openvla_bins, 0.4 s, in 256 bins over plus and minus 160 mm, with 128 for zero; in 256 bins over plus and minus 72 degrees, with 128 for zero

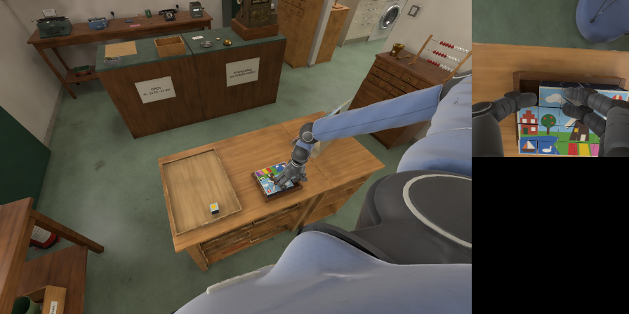R 287 143 1052, -1 63 78, -93 28 -24, 43, tips 0 -34 159, 15 32 159, -15 32 159. Base. Head -28 50. Camera 960, 0 -64 -77

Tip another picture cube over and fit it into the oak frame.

128 126 126 128 128 128 79 128 128 128 128 129 129 128 129 128 128 128 128 128 128
